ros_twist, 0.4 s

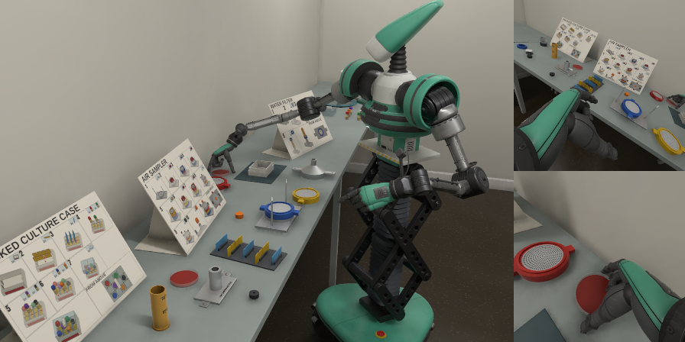R 543 -529 10, 14 39 -91, 94 -35 0, 72, tips 16 -12 123, 15 106 123, 6 43 74, -10 40 66, -21 39 60. L 378 290 181, 0 -82 -57, -100 0 0, 68, tips 15 9 124, 15 -103 124, 6 -44 74, -10 -40 66, -21 -39 60. Base. Camera 1244 1450 828, -38 -85 -36, -91 41 -1

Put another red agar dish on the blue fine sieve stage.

right_twist: {linear: {x: 0.000, y: 0.000, z: 0.017}, angular: {x: 0.00, y: 0.00, z: 0.00}}
right_gripper: {position: 0.067}
right_thumb: {thumb_x: -0.003, thumb_y: 0.008, thumb_z: 0.004}
right_index: {index_x: -0.003, index_y: -0.023, index_z: 0.007}
right_middle: {middle_x: 0.000, middle_y: 0.000, middle_z: 0.000}
right_ring: {ring_x: 0.000, ring_y: 0.000, ring_z: 0.000}
right_little: {little_x: 0.000, little_y: 0.000, little_z: 0.000}
left_twist: {linear: {x: 0.000, y: 0.000, z: 0.000}, angular: {x: 0.00, y: 0.00, z: 0.00}}
left_gripper: {position: 0.068}
left_thumb: {thumb_x: 0.000, thumb_y: 0.000, thumb_z: 0.000}
left_index: {index_x: 0.000, index_y: 0.000, index_z: 0.000}
left_middle: {middle_x: 0.000, middle_y: 0.000, middle_z: 0.000}
left_ring: {ring_x: 0.000, ring_y: 0.000, ring_z: 0.000}
left_little: {little_x: 0.000, little_y: 0.000, little_z: 0.000}
cmd_vel: {linear: {x: 0.000, y: 0.000}, angular: {z: 0.000}}
